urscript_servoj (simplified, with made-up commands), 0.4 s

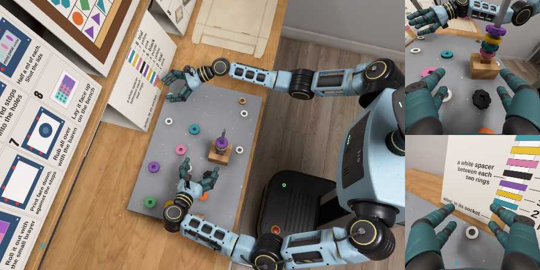R joints 40 9 -7 52 62 -38 33, 749 -183 78, 80 47 -37, 50 -86 0, 60, tips 19 -38 131, 19 38 131, -19 38 131, -19 -38 131. L joints 48 22 -38 48 110 -88 4, 544 92 79, -16 -91 -37, -98 11 16, 94, tips 19 55 131, 19 -55 131, -19 -55 131, -19 55 131. Torso joints 685. Base. Camera 463 433 1264, 9 -37 -93, -97 -26 1
right: servoj([0.6934, 0.1620, -0.1146, 0.9074, 1.0830, -0.6593, 0.5823])
right: rq_move(119)
right: set_thumb([0.019, -0.038, 0.131])
right: set_index([0.019, 0.038, 0.131])
right: set_middle([-0.019, 0.038, 0.131])
right: set_ring([-0.019, -0.038, 0.131])
left: servoj([0.8365, 0.3918, -0.6677, 0.8326, 1.9133, -1.5379, 0.0748])
left: rq_move(40)
left: set_thumb([0.019, 0.055, 0.131])
left: set_index([0.019, -0.055, 0.131])
left: set_middle([-0.019, -0.055, 0.131])
left: set_ring([-0.019, 0.055, 0.131])
set_torso([0.685])
set_base([0.000, 0.000, 0.0000])

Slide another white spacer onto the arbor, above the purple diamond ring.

right: rq_move(118)
left: servoj([0.8135, 0.4123, -0.6609, 0.8866, 1.9160, -1.5039, 0.1034])
left: rq_move(45)
left: set_thumb([0.019, 0.052, 0.131])
left: set_index([0.019, -0.052, 0.131])
left: set_middle([-0.019, -0.052, 0.131])
left: set_ring([-0.019, 0.053, 0.131])
set_base([0.000, 0.000, -0.0001])
